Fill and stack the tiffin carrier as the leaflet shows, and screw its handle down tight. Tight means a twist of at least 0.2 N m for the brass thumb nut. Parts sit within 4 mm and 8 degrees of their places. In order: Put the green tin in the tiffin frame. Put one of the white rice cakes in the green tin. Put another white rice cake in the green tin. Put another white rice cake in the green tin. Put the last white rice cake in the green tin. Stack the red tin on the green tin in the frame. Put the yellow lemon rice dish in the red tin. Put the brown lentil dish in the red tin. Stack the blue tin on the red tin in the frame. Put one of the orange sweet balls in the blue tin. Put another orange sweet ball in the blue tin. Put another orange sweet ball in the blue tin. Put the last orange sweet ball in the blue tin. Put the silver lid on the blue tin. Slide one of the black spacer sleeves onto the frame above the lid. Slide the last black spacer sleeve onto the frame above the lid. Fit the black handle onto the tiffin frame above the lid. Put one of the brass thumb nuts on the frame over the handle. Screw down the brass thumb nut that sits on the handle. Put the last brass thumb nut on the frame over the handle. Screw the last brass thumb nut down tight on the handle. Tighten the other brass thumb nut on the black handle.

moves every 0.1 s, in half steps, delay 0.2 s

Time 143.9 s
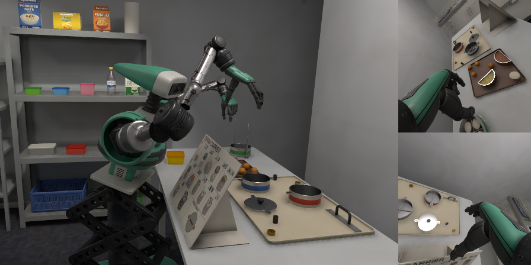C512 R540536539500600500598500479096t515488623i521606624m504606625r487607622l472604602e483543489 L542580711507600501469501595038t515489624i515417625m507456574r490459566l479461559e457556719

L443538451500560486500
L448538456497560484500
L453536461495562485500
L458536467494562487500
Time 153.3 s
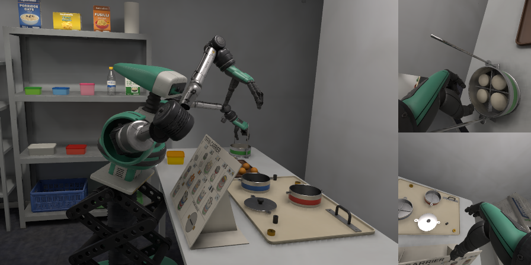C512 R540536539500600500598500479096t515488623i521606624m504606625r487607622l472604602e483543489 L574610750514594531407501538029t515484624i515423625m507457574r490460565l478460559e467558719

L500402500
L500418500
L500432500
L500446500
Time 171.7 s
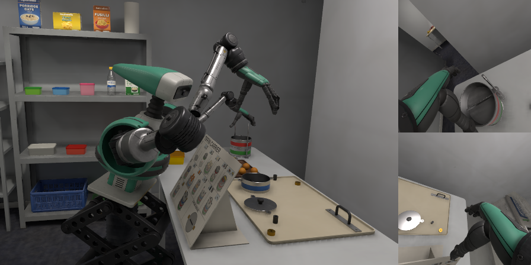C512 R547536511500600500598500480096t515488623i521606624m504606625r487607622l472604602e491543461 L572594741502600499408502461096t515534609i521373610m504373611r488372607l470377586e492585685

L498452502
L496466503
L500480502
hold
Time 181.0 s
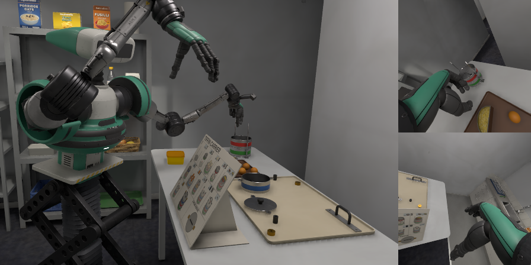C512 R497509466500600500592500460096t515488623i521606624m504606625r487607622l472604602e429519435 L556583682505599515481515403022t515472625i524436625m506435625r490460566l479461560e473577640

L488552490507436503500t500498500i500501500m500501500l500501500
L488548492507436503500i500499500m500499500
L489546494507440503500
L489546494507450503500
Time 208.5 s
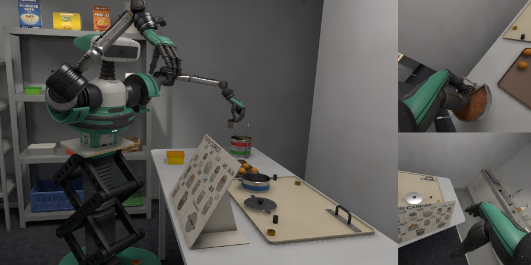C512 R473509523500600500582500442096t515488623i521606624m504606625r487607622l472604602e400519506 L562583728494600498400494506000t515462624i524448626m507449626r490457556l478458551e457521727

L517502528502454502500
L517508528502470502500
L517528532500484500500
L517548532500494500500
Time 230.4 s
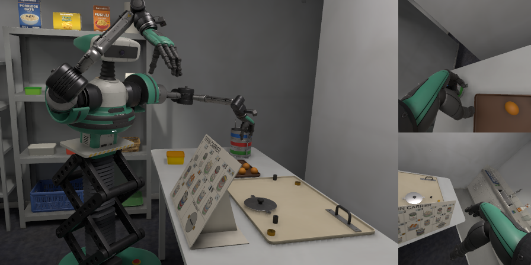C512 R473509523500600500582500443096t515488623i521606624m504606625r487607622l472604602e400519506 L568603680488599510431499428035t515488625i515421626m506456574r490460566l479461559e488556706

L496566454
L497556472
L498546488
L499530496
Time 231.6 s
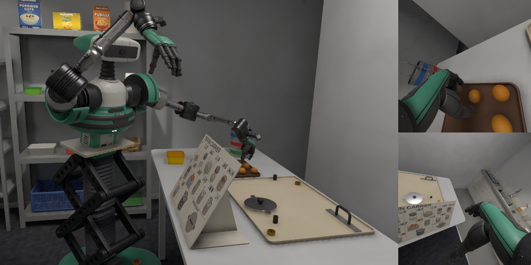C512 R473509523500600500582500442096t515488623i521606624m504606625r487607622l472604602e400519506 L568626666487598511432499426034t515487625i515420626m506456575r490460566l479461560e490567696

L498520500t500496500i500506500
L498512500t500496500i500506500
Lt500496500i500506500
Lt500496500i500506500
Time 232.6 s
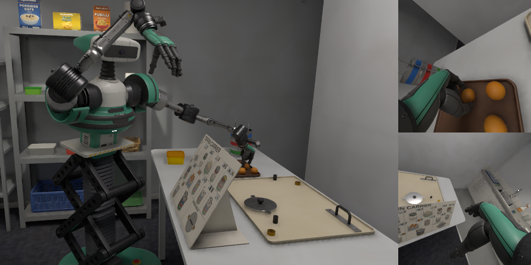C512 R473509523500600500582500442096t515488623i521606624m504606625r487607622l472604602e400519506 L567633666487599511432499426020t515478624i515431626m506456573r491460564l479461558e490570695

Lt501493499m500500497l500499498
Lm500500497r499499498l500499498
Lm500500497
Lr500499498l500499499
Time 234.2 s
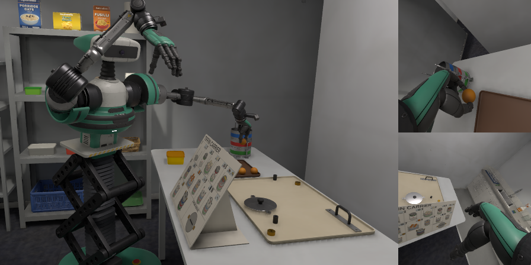C512 R473509523500600500582500443096t515488623i521606624m504606625r487607622l472604602e400519506 L566603696486599509442500418020t515479625i515432625m507456567r490459559l478459554e483548713

L490438611500484500500e474448516
L490444611500480500500e480468512
L490450609500478500500e489480506
L491464601500486502500e492484503
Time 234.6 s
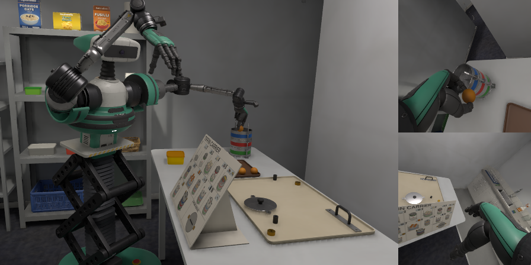C512 R473509523500600500582500442096t515488623i521606624m504606625r487607622l472604602e400519506 L564590719485599507452499412020t515479625i515432625m507456567r490459559l478459554e477533718

L493482588502494500500
L494510562
L495536533
L500544512
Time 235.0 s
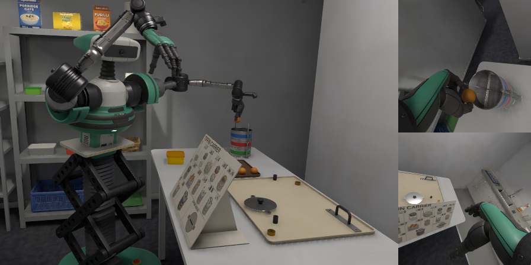C512 R473509523500600500582500443096t515488623i521606624m504606625r487607622l472604602e399519506 L562583741484598506462499407020t515479625i515432625m507456567r490459559l478459554e475529719

L500536502
L500520498
L500504498500500500500
hold
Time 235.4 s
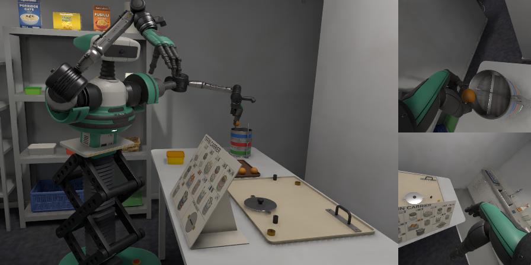C512 R473509523500600500582500442096t515488623i521606624m504606625r487607622l472604602e399519506 L562591746484598506462499407020t515479625i515432625m507456567r490459559l478459554e475530719

hold
L500518500
L500538500
L500548500
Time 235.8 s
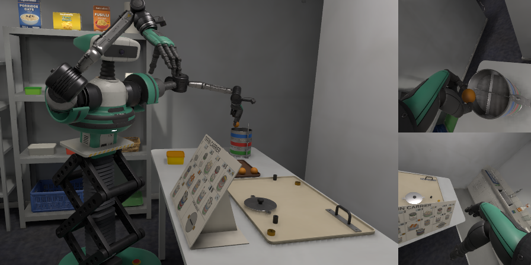C512 R473509523500600500582500442096t515488623i521606624m504606625r487607622l472604602e399519506 L562591745484598506462499407020t515479625i515432625m507456567r490459559l478459554e475530719

L500544500
L498536500
L498528500
L500520500
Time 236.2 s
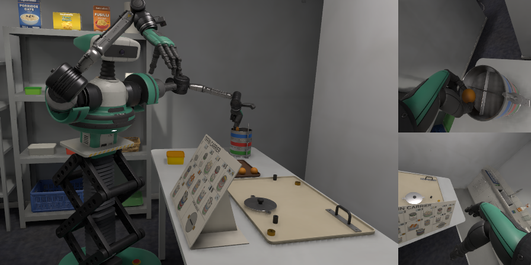C512 R473509523500600500582500443096t515488623i521606624m504606625r487607622l472604602e400519506 L562600745484598506462499407020t515479625i515432625m507456567r490459559l478459554e476533719

L500514500t500494499i500504499
Lt500498500i500501500
Lt500501500i500499500
Lt500502500
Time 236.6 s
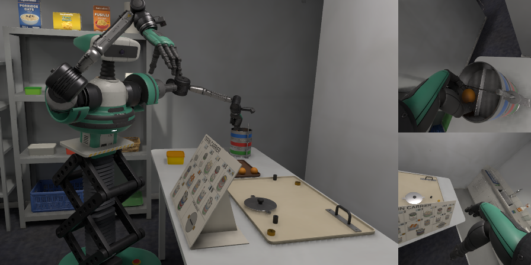C512 R473509523500600500582500442096t515488623i521606624m504606625r487607622l472604602e399519506 L562605746484598506462499407020t515479625i515432625m507456567r490459559l478459554e477535718

Lt500502500i500499500
Lt500504500i500495500m500500501r500500501l500500501
Lt500503500i500494500m500500504r500500502l500500502
Lt500501500m500500506
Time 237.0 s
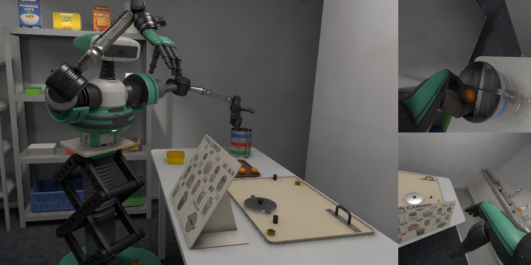C512 R473509523500600500582500442096t515488623i521606624m504606625r487607622l472604602e399519506 L562605745484598506462499407023t515481625i515430625m507456567r490459559l478459554e477535718

L500494500m500500505r500500502l500500502
L500470500m500500503r500500502
L499444494m500500502l500500502
L498432464r499500502
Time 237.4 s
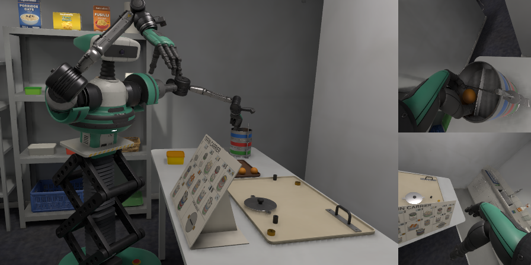C512 R473509523500600500582500442096t515488623i521606624m504606625r487607622l472604602e400519506 L562605745484598506462499407027t515483625i515425625m507456572r490459561l478459556e477534718

L498438429t500502500i500497500
L499460397497506494500t500504500i500495500r500500502l500501501
L498480379494514489500
L495496373491518485500
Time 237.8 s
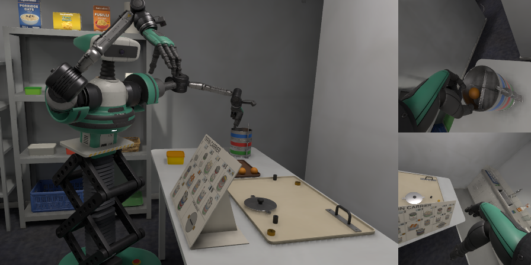C512 R473509523500600500582500442096t515488623i521606624m504606625r487607622l472604602e400519506 L562593738484599506462500407028t515483625i515424625m507456574r490459564l478459558e475530719

L495504371491518485500r500501501l501501501
L495510371492516487500
L495514371492514489500
L497516371490514488500
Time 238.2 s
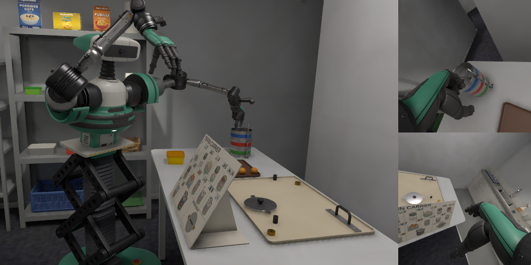C512 R473509523500600500582500442096t515488623i521606624m504606625r487607622l472604602e400519506 L561590711495600503452500412033t515486625i515420625m507456574r490459565l478460559e473527720

L497520373490516488500
L497526375487518486500
L496534377487520486500
L496544381490516488500
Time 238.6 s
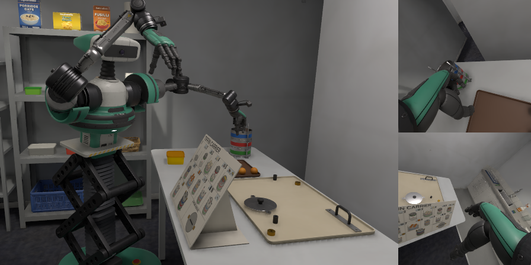C512 R473509523500600500582500442096t515488623i521606624m504606625r487607622l472604602e400519506 L560593684504600497443500418033t515486625i515420625m507456574r490460566l479461560e477534718

L496556389492512491500
L499566409495506495500
L498574429
L498572454
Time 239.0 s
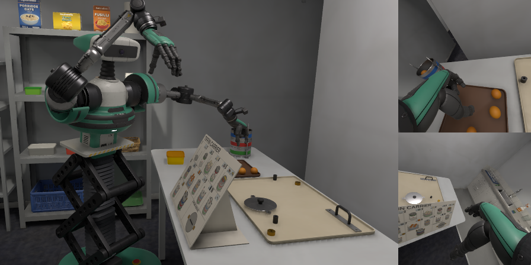C512 R473509523500600500582500442096t515488623i521606624m504606625r487607622l472604602e400519506 L560602658512599489433499425033t515486625i515420625m507456574r490460566l479461560e484549712

L498566474
L498554490
L498542498
L500522500
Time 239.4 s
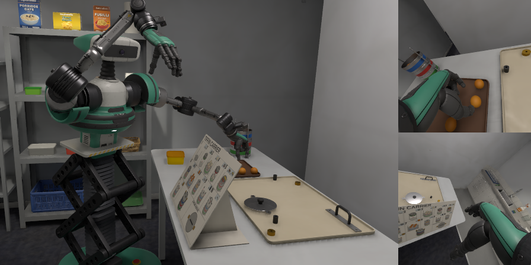C512 R473509523500600500582500442096t515488623i521606624m504606625r487607622l472604602e400519506 L559617647512598488433499426033t515486625i515420625m507456574r490460566l479461560e487562704

hold
hold
hold
L498520500
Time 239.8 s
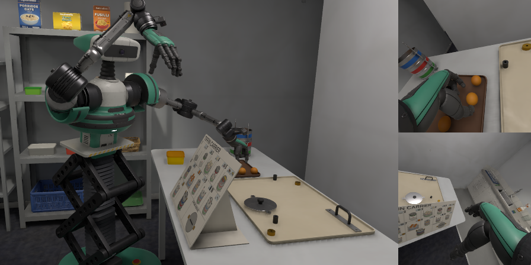C512 R473509523500600500582500442096t515488623i521606624m504606625r487607622l472604602e399519506 L559623646512598488433499426033t515486625i515420625m507456574r490460566l479461560e487565703

L498538500t500497500i500503500
L500542500t500495500i500505500
L500532502t500495500i500505500
L498520500t500495500i500505500
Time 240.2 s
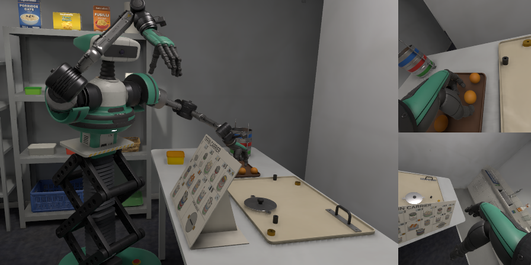C512 R473509523500600500582500442096t515488623i521606624m504606625r487607622l472604602e399519506 L559629646512598488433499426031t515485625i515421625m507456574r490460566l479461560e486566702

L498512500t500495500i500505500
Lt500496500i500505500
Lt500495500i500505500
Lt500498500i499500500
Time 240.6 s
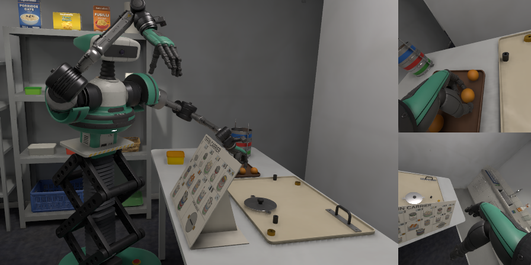C512 R473509523500600500582500442096t515488623i521606624m504606625r487607622l472604602e400519506 L559633646512598488433499426022t515479625i515428625m507456574r490460566l479461560e486568702

Lt500496499i500504499m500500499r500500499l500500499
Lt500494499i501506499m500500497r500500497l500500497
Lt500493499i501507499
Lm500500497r500500497l501500497
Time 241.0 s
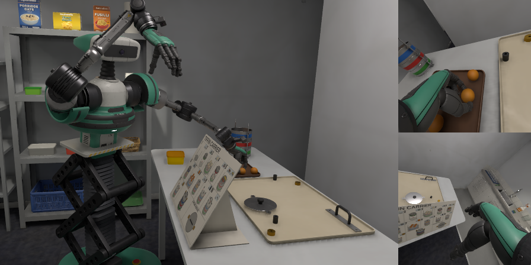C512 R473509523500600500582500442096t515488623i521606624m504606625r487607622l472604602e399519506 L559633646512598488433499426020t515477625i515429625m507456573r490460565l479461559e486568702

Lm500500497r500500497
Lm500500497l501499498
Lm500500497r500499498l500499498
hold
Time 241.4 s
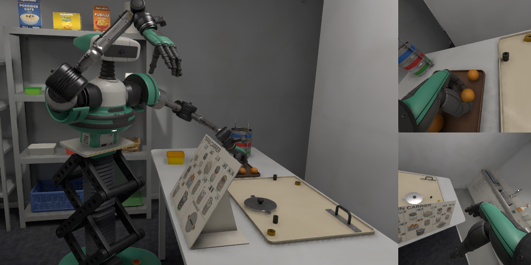C512 R473509523500600500582500442096t515488623i521606624m504606625r487607622l472604602e400519506 L559633646512598488433499426019t515476625i515430625m507456569r490460561l479461555e486568702

hold
L501474504
L504446512
L508426533e499448531
L510422557
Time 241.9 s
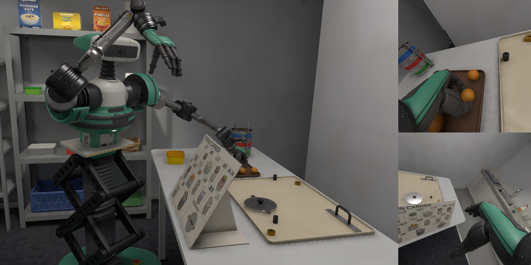C512 R473509523500600500582500442096t515488623i521606624m504606625r487607622l472604602e400519506 L559629647513598488433499426019t515476625i515430625m507456567r490459560l479460554e486566703

L515420577498498500500
L517424588498492502500
L518428594500488502500
L518432596500484500500
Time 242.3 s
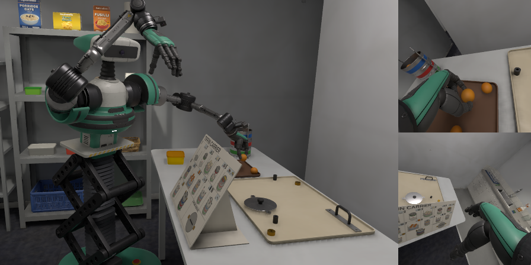C512 R473509523500600500582500442096t515488623i521606624m504606625r487607622l472604602e400519506 L562615658513598487433499425019t515476625i515430625m507456567r490459560l479460554e484554710

L519432600500484500500
L519434600500486500500
L519436602500486500500
L519440602502488500500
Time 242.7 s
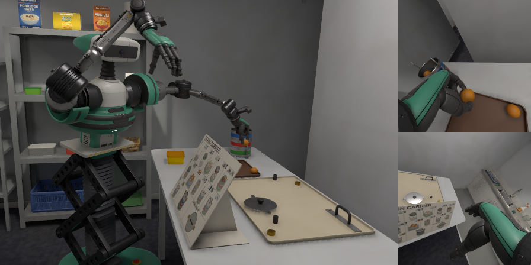C512 R473509523500600500582500443096t515488623i521606624m504606625r487607622l472604602e400519506 L566599681514598489443499418019t515476625i515430625m507456567r490459560l479460554e477533718

L519442604502488500500
L519444604500486500500
L520446606500484500500
L522452608502482500500
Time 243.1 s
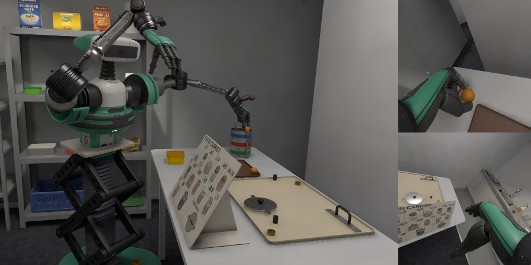C512 R473509523500600500582500442096t515488623i521606624m504606625r487607622l472604602e400519506 L571586703515598490451499413019t515476625i515430625m507456567r490459560l479460554e472525720

L520464608502484500500
L519482602500488500500
L517510586
L513536567502498500500
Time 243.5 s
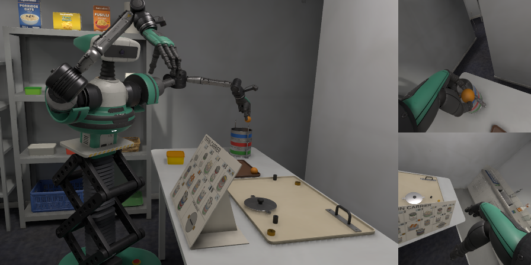C512 R473509523500600500582500442096t515488623i521606624m504606625r487607622l472604602e400519506 L575578724516598492460499408019t515476625i515430625m507456567r490459560l479460554e473525720

L508552537
L502554514
L500546502
L500534500
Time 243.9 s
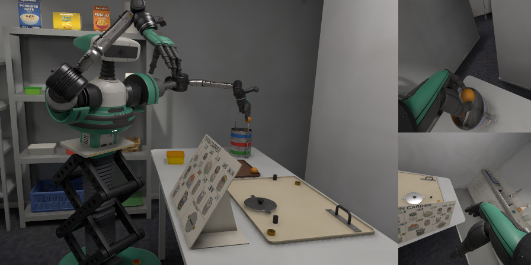C512 R473509523500600500582500443096t515488623i521606624m504606625r487607622l472604602e400519506 L578584738515599492462499407019t515476625i515430625m507456567r490459560l479460554e475530719

L500518500
L500506498
hold
hold
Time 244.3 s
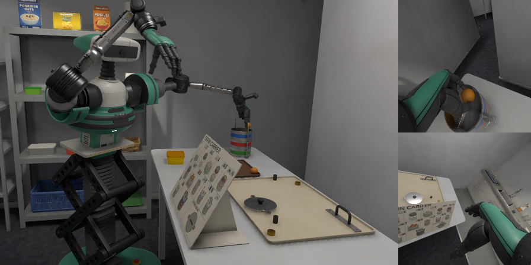C512 R473509523500600500582500442096t515488623i521606624m504606625r487607622l472604602e400519506 L578591739516598493463499407019t515476625i515430625m507456567r490459560l479460554e476531719

L498518500
L498538500
L500548498
L500544500
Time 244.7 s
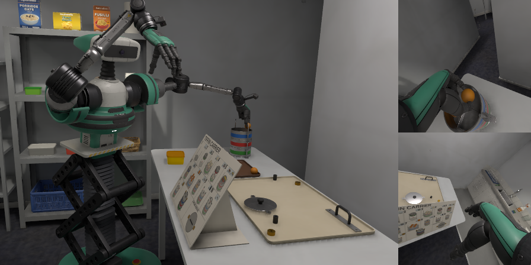C512 R473509523500600500582500442096t515488623i521606624m504606625r487607622l472604602e400519506 L578593739516598493463499407019t515476625i515430625m507456567r490459560l479460554e476531719

L500538500
L500528500
L498522498
L498514500t501495499i501505499r500499499
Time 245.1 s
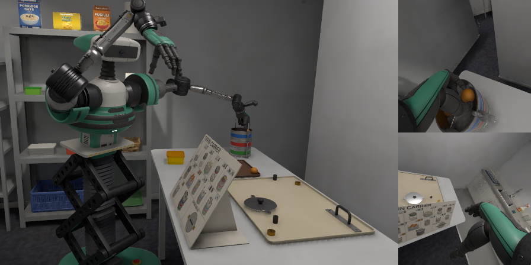C512 R473509523500600500582500443096t515488623i521606624m504606625r487607622l472604602e400519506 L578602739516598493463499407019t515476625i515430625m507456567r490459560l479460554e477535718

L500506500t500498500i500502500r500500499
Lt500501500i500499500r500501500
L500498500t500502500i500499500r500500501
Lt500502500i500498500
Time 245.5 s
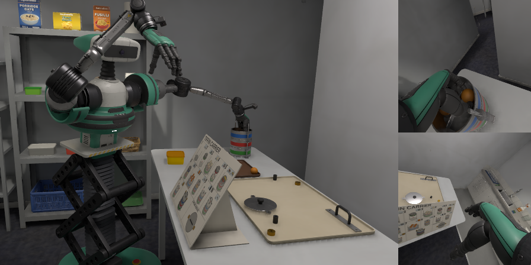C512 R473509523500600500582500442096t515488623i521606624m504606625r487607622l472604602e400519506 L578606738516598493463499407019t515477625i515429625m507456567r490459559l479460554e477536718

Lt500503500i500498500
Lt499507500i500495500m500500501r500500501l500500501
Li500496500m500500504r500500502l500500502
Lm500500505
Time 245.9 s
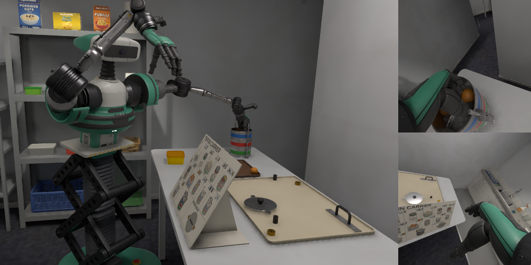C512 R473509523500600500582500442096t515488623i521606624m504606625r487607622l472604602e400519506 L578606738516598493463499407022t516478625i515427626m507456567r490459560l479460554e478536718

Lt499505500i500497500m500500505r500500502l500500502
L498496500t499505499r499500502
L498472500i500497500l500500502
L498444498i499497500m499500501r500500502
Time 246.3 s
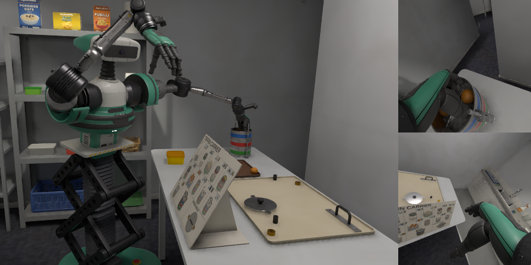C512 R473509523500600500582500442096t515488623i521606624m504606625r487607622l472604602e400519506 L578606738516598493463499407026t516481625i515425625m507456572r491459562l478460556e478536718

L494418487t500499500i500501500r500500502l500500502
L485412468t500502501i500497500m500500501
L467430437501502504500t500502501r500501501
L452462409501508508500r500501501l501501501
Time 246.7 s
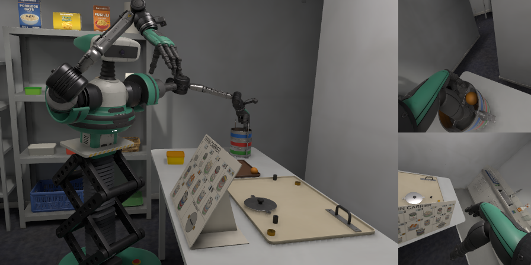C512 R473509523500600500582500442096t515488623i521606624m504606625r487607622l472604602e400519506 L578595737516598493463499407031t515485624i515422625m506457574r490459565l478460558e476531719

L448492393504514513500
L447514391507518517500
L447530391507520517500t500499500
L446538394507518515500
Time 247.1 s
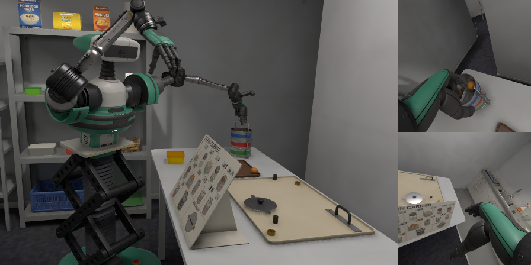C512 R473509523500600500582500442096t515488623i521606624m504606625r487607622l472604602e400519506 L569586720511599495458500409035t515487625i515419625m506457574r490460566l479461560e470521720

L446542395507516515500
L446546395507516515500
L448550395507516515500
L450552397509516515500
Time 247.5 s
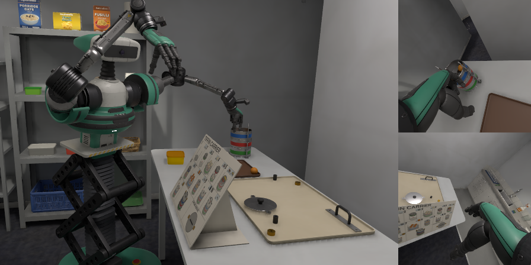C512 R473509523500600500582500442096t515488623i521606624m504606625r487607622l472604602e400519506 L556593698500600500447500415034t515487625i515419625m506457574r490460566l479461560e471522720

L451554399511518514500
L452556405510518512500
L458558418506512509500
L464556431
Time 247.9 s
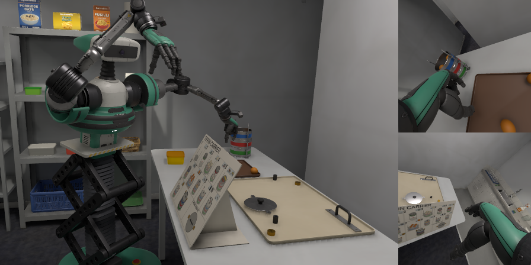C512 R473509523500600500582500442096t515488623i521606624m504606625r487607622l472604602e400519506 L545603677490599507437499423034t515486625i515419625m506457574r490460566l479461560e479536717

L473556448
L482552465
L489546482
L495536493e503514491
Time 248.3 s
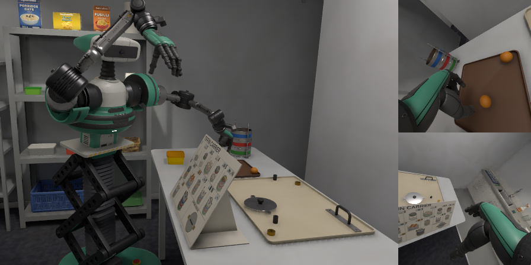C512 R473509523500600500582500442096t515488623i521606624m504606625r487607622l472604602e400519506 L536617661486598511433499426034t515486625i515419625m506457574r490460566l479461560e483558710

L498522498
hold
hold
hold
